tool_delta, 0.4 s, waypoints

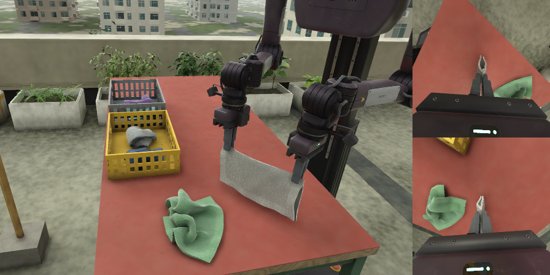R 90 443 796, -2 100 -8, 67 7 74, 4. L 254 442 647, -7 100 -2, -67 -6 -74, 4. Base. Camera 1391, 2 47 88, 100 -5 0

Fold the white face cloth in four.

R499500500500500500496 L501501500500500500496 B499497497
